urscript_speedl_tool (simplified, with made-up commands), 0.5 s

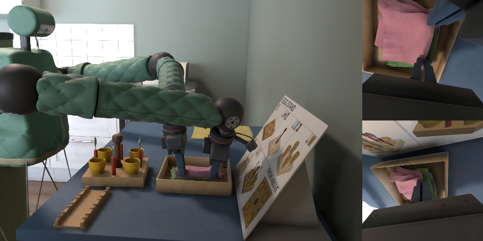R 101 371 963, -11 93 36, -9 35 -93, 3. L 8 369 974, 16 99 6, -9 7 -99, 8. Base. Camera 419, 0 22 98, 100 -2 0

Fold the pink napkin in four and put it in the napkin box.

right: speedl(in_tool([-0.008, -0.056, -0.040, -0.12, 0.01, 0.02]), a=5)
right: rq_move(254)
left: speedl(in_tool([0.007, -0.046, -0.052, -0.08, -0.01, 0.01]), a=5)
left: rq_move(245)
set_base([0.000, 0.000, 0.002])
